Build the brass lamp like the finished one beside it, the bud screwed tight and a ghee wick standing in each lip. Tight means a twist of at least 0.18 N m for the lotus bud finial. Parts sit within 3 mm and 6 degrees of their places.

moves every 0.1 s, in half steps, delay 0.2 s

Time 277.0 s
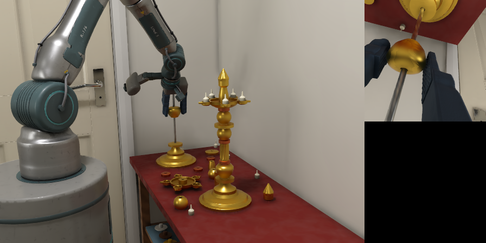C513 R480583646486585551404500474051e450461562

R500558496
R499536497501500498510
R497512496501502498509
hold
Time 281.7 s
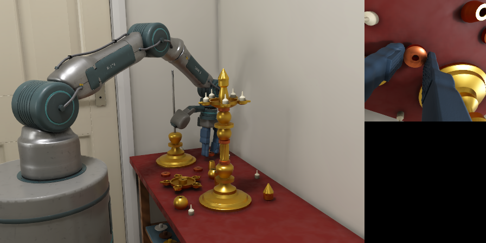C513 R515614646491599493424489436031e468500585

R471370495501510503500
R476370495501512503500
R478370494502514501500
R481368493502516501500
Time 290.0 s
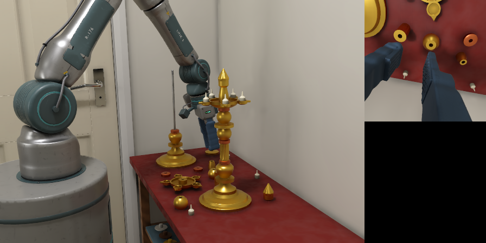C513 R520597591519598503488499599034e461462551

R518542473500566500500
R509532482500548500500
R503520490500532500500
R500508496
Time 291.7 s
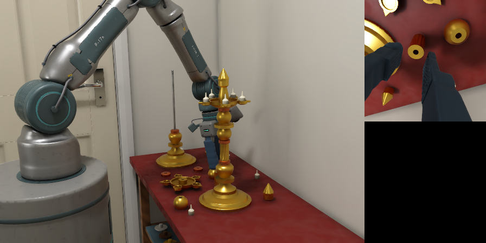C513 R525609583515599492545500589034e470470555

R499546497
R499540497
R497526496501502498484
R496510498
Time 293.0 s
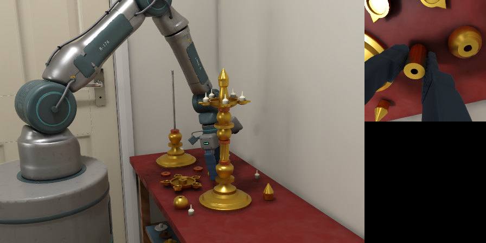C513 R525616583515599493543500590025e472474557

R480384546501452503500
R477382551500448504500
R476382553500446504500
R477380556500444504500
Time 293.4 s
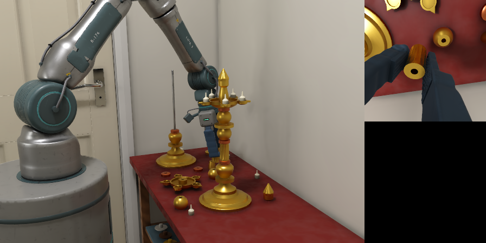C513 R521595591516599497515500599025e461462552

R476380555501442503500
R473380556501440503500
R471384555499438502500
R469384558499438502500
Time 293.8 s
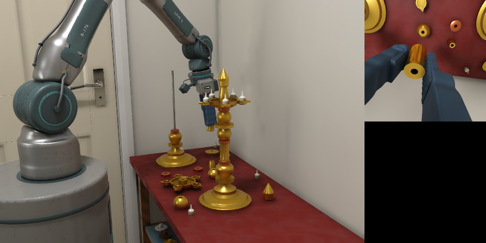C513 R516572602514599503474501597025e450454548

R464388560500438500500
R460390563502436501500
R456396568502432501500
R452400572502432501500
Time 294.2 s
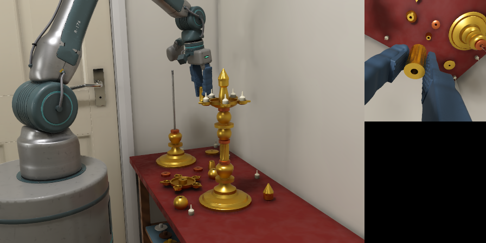C513 R510552613512599508440501580025e443451546

R445410578502430501500
R438420581502430501500
R431434587504428500500
R427450591504428500500
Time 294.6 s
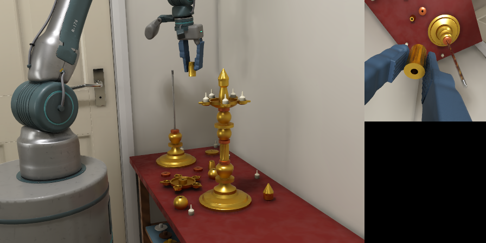C513 R499531631506599513407501536025e438450548

R426472588504430500500
R432494580504436502500
R454508553504452502500
R474514525502468501500
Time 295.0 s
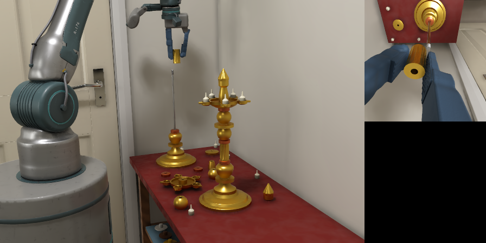C513 R484525649498599516401500488025e437454557

R491508505502484501500
hold
hold
hold
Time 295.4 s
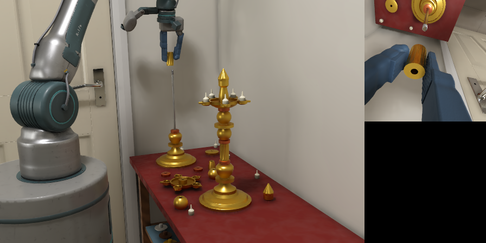C513 R481527652495598517404500473025e438455560

hold
hold
R500496496
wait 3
R504498478
R508500460
R509504453
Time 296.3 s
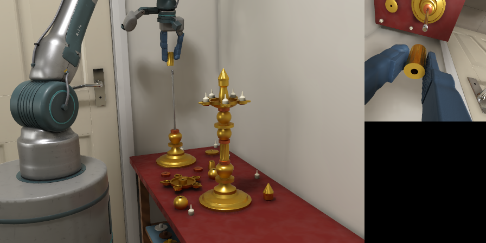C513 R481528651495599516404500473025e438455559

R508508461
R503508479
hold
hold
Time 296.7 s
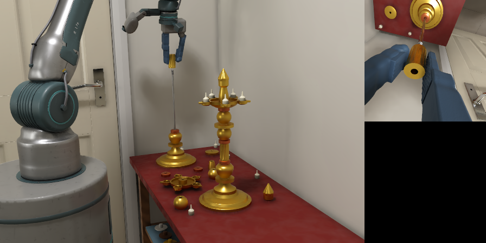C513 R483530644495598517404500474025e437452554

hold
hold
R500498496
R500502496
R499506497
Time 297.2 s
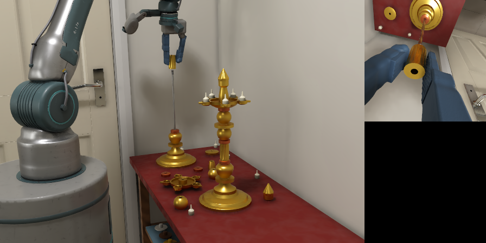C513 R483530644495598517404500474025e437452554

R499506497
R499506497
R500506496
R497506496
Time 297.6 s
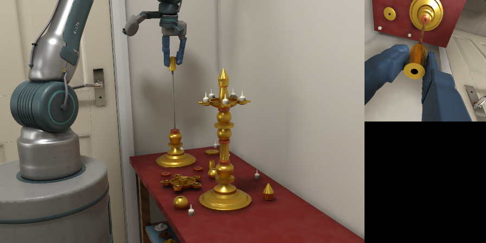C513 R483532644495598517404500474025e437453555

hold
R499498497
hold
hold
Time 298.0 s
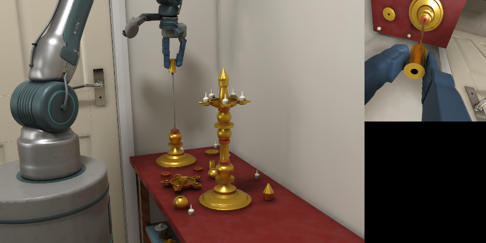C513 R483533644495598517404500474025e437453555

R499516497
R499536497
R499556497503500499500
R499566497506500501500
R498554499516502503500
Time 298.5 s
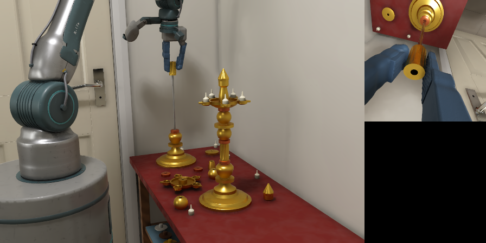C513 R483540644495598517404500473025e438453556

R498540499523500507500
R498528499530500508500
R497526501530500508500
R497524501530502508500
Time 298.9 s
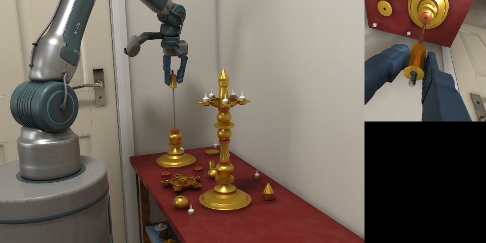C513 R483550645491595531404500473026e439453553

R499524502528500507500
R500524500524500505500
R500526500520500505500
R498534499
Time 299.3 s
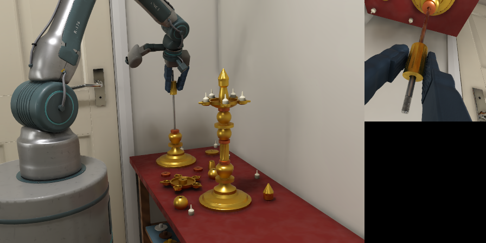C513 R483555646487587548404500473025e441452550

R499546497502502501500
R499570497
R499592497498500499500
R499602497
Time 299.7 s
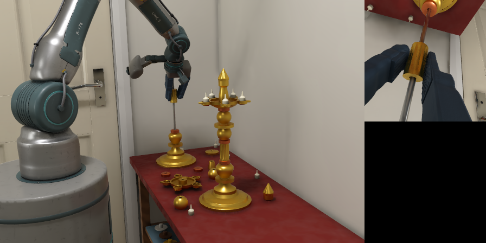C513 R483566646486584552403500474025e444455554

R499592497
R498566495
R498538495500500500510
R497512496
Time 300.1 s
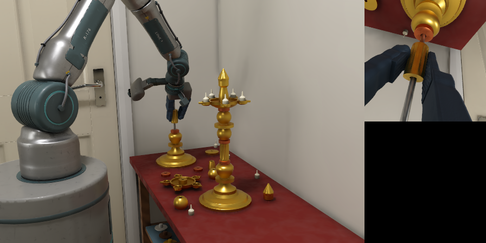C513 R483585646486585551404500474024e451462562

hold
hold
hold
hold
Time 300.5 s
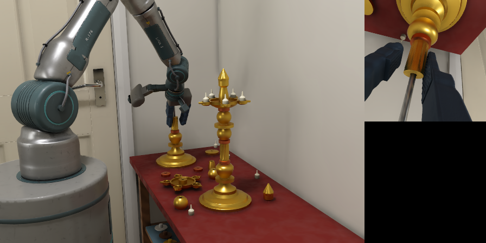C513 R483587646486585551404500474034e451463562

R500486487500500500506
R502472472
R508454453
R512450439
R511462436496500500500
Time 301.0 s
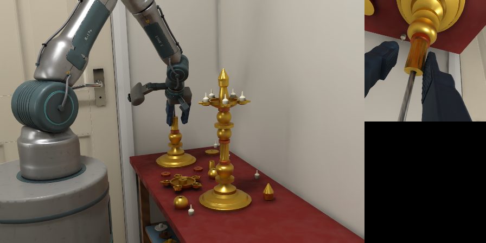C513 R483583643486585551404500474040e450459558

R504484437491500500500
R493520432480500499500
R483550421470498499500
R472578420462496497500
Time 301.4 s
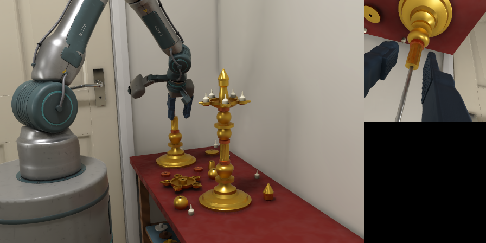C513 R485578632486586549403499474040e448455552

R468594429460494496500
R462606441460494496500
R464608451462494497500
R467600457464494496500
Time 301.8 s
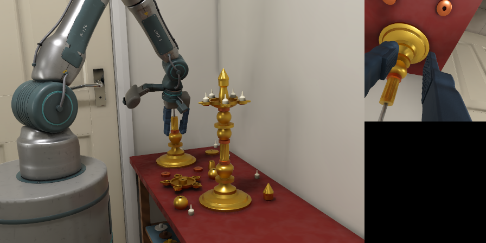C513 R480594615487596525404494472040e450459558

R475588461470494499500
R483564472479496498500
R491542482486496497500
hold
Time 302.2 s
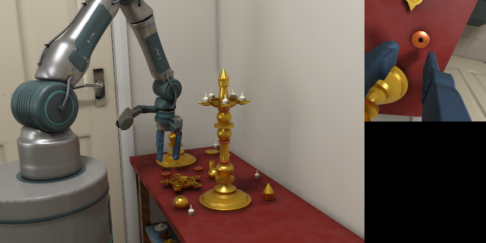C513 R474614608488599501405489470040e454469570

R499504497
hold
hold
hold
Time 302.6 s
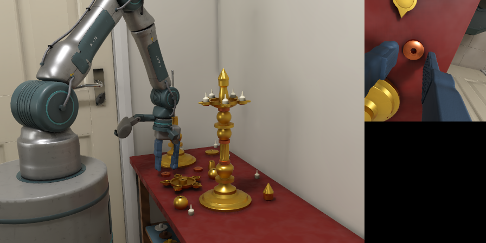C513 R474618606489599497405489469040e454471572

hold
hold
hold
R498496499
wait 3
R499512497
R499524497
R499528497
R499522497500500500483
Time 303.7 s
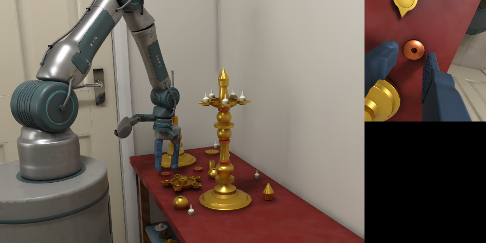C513 R473620607489599497405489469040e455473573

R499512497
R501502498
hold
hold
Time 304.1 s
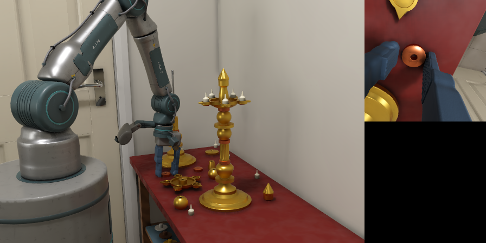C513 R474624606489599497405489469031e456475575

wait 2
R500480500
R500456504
R505424518499502502500
R507404532
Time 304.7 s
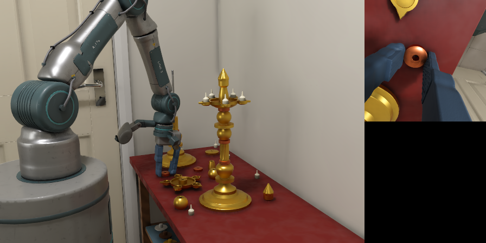C513 R474620607489599497405489469031e455473573

R512388544
R517382544499502502500
R518378540
R519378534497500501500
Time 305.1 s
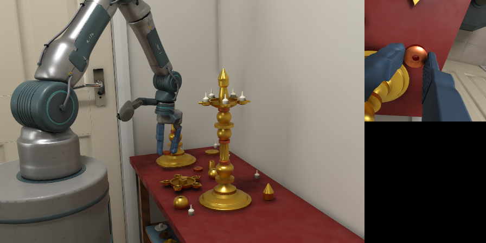C513 R476600615488599496405487471031e449464566

R519374529497500501500
R519374525
R519374520
R517374519
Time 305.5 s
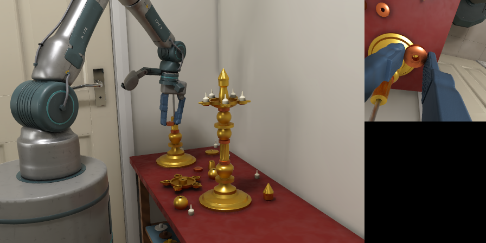C513 R480575621487599495405486472031e444458560

R515374523
R513376528500502500500
R509382542
R504392555503502499500
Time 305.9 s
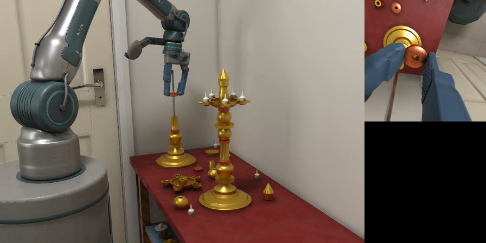C513 R483550626487599495405486472031e441455556

R497422570504502497500
R491454573
R487486563
R491504542503500499500
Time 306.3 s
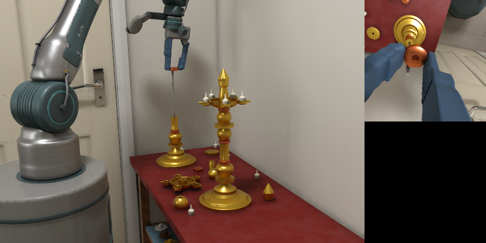C513 R483533639488599496404488474031e441458562

R496506518
hold
hold
hold
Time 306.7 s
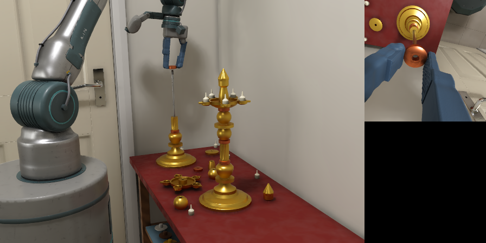C513 R482534645489599497404488474031e442461566

hold
R498500499
R499504497
R497508496
R497508496
R499508497
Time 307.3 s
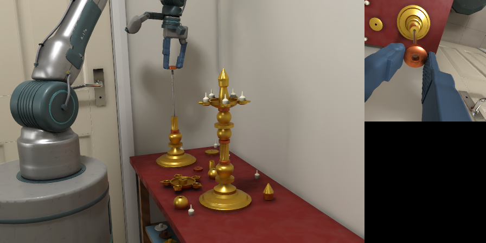C513 R482535645489599497404488474031e442461566

R499510497
R499508497
hold
hold
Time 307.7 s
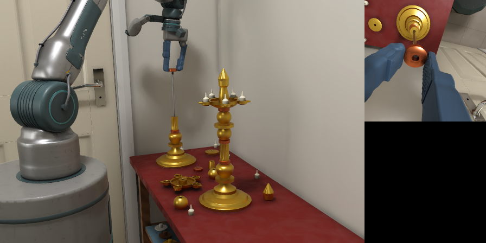C513 R482537645489599497404488474031e442461566

hold
R498502499507502499500
R498506499518502500500
R499506502535502501500
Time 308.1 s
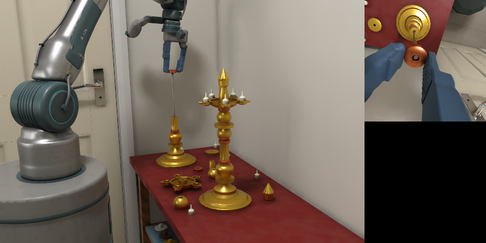C513 R482538645489599498404489474031e442460565

R499502502547504503500
R499498502556504503500
R499498502556504503500
R500498500553502506500
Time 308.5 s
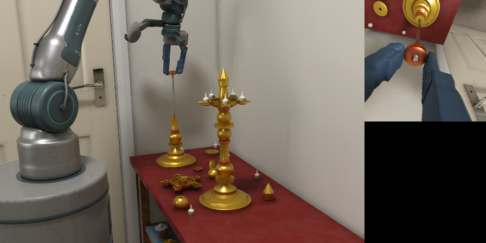C513 R482539646487595529404495473031e439452553

R501500498543502508500
R502504496520502505500
R501514498498500499500
R499534497
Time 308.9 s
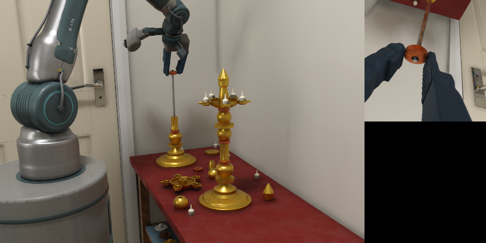C513 R482538646485582556403500474031e437448544

R499558497496500500500
R498582499498500504500
R499590497
R499604497498500499500
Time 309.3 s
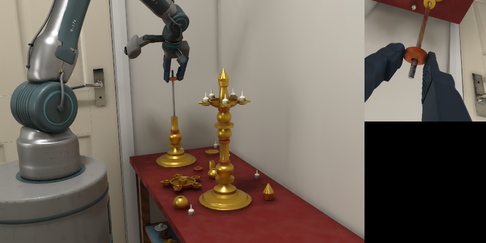C513 R482548646486584553403500474031e439450547

R499604497498500499500
R499596497
R499582497
R499556497
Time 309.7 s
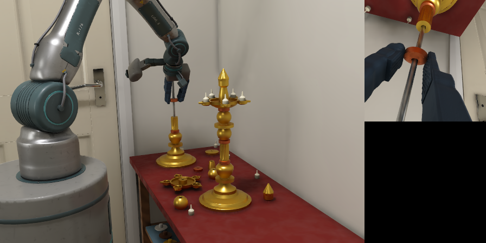C513 R482570646486585552403500474031e445456555

R499532497498500499510
R499512497498500499508
R497502496
hold
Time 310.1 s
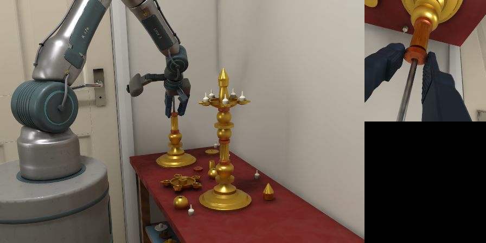C513 R482578646486585551403499474032e448459559

hold
hold
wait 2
R501482485500500500511
R503466466
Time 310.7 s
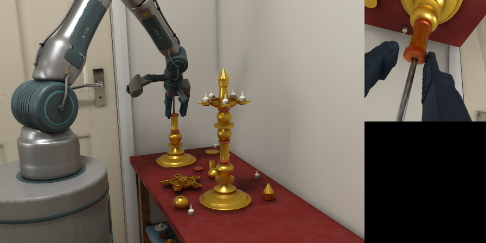C513 R482578646486585551403499474039e448459559

R511446441
R516442421500498500500
R513464400496494498500
R505498385492490498500
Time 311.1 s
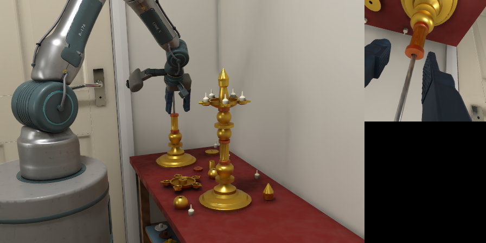C513 R484570636486585551403500474050e445453550

R496530376488488497500
R491544371488488497500
R490552370487488496500
R490554370487488496500
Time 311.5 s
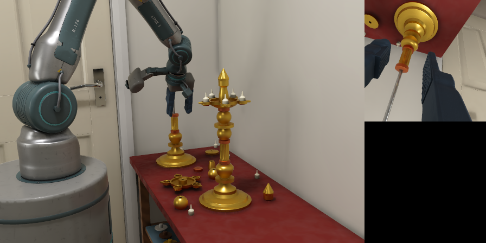C513 R484573613484588545406500467050e444449540

R490554370487490496500
R492552369487492496500
R495550369488494497500
R499550369489494495500
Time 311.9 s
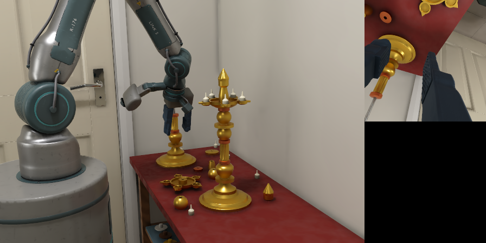C513 R483584587484591537408500460050e446448534

R502550368489494495500
R506550369487494496500
R509552371487494496500
R514558376486490493500
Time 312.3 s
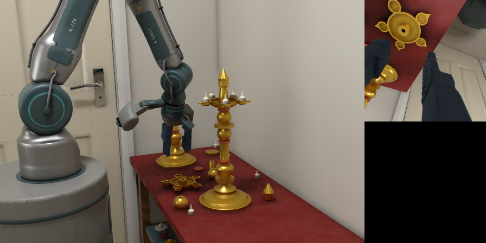C513 R483594561486594531410500457050e452449527

R514568389482478491500
R515572409481468489500
R509560444483468489500
R504542473488476492500
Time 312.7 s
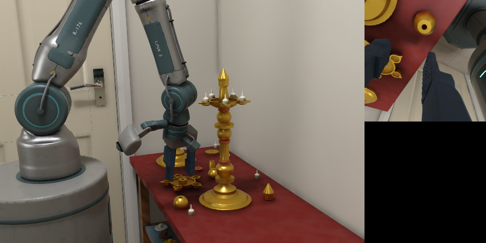C513 R487607539487597521417501445050e464455521

R499520493491486496500
hold
R498500499
hold
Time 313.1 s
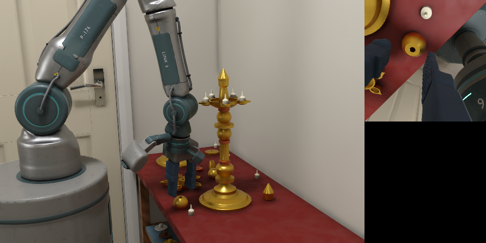C513 R487612536488598514424500435050e468458522

hold
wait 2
R497500501
hold
hold
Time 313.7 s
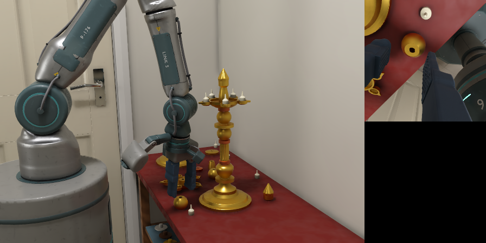C513 R487613536489598513424500436050e469458522

R497498501
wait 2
R497510501
R496526503
R496540503
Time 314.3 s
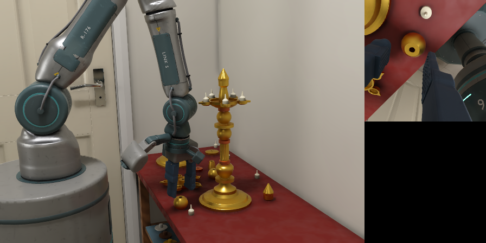C513 R487613536489598513424500435050e469459523

R497546501
R498536499
R498522499501500498483
R499508502
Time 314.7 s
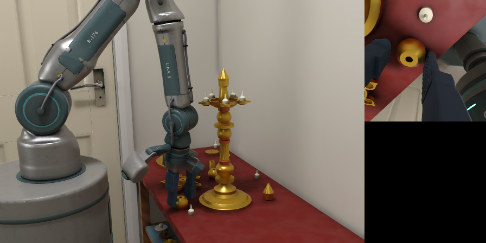C513 R487622536488598513424500436050e477466524

hold
hold
hold
hold
R500498500500500500490
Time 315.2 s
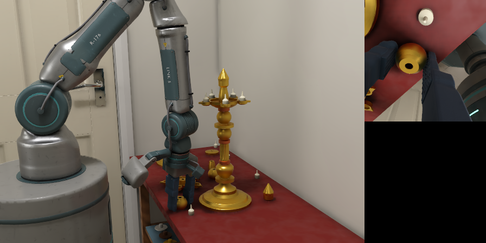C513 R487623537489598514424500436041e478467525

hold
hold
R497498501
R497496501
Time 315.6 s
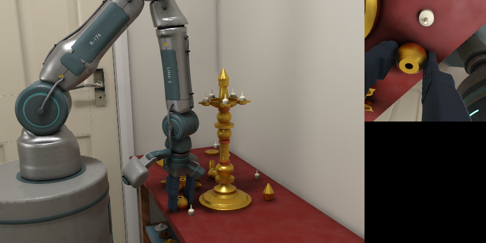C513 R487623537489598514424500436041e479467524

R497480501500504500500
R496458503500512500500
R493424514499530502500
R489398532501542503500
R483390558502540505500
